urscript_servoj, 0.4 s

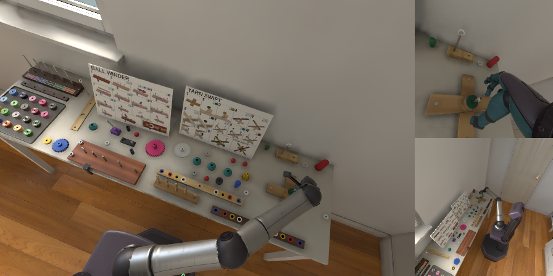R joints 63 63 38 39 -23 49 -17, 578 -539 108, -1 0 -100, 89 -45 -1, 70, tips 16 -2 123, 19 101 125, 5 65 117, -10 40 66, -21 39 60. Torso joints 516. Base. Camera 117 -161 1058, 50 9 -86, 33 -94 10
servoj([1.0983, 1.0994, 0.6648, 0.6888, -0.4070, 0.8532, -0.3012])
rq_move(68)
set_thumb([0.016, -0.002, 0.123])
set_index([0.019, 0.101, 0.125])
set_middle([0.005, 0.065, 0.117])
set_ring([-0.010, 0.040, 0.066])
set_little([-0.021, 0.039, 0.060])
set_torso([0.516])
set_base([0.000, 0.000, 0.0000])

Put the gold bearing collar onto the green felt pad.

rq_move(0)
set_thumb([0.015, -0.012, 0.123])
set_index([0.023, 0.106, 0.124])
set_middle([0.006, 0.106, 0.125])
